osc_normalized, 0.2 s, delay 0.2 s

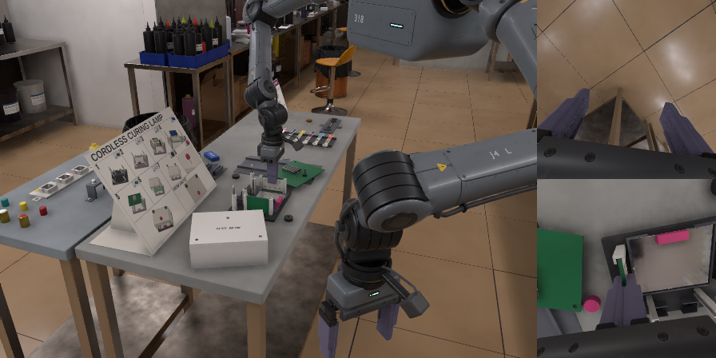R 186 -330 59, 0 0 -100, 68 73 0, 4. L 400 430 167, 0 0 -100, 100 0 0, 94. Base. Camera 739 842 693, -37 -82 -44, -91 42 0

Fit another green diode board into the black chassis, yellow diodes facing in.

[0.000, 0.000, 0.000, 0.000, 0.000, 0.000, 0.63, 0.000, 0.000, 0.000, 0.000, 0.000, 0.000, -1.00, 0.000, 0.000, 0.000]
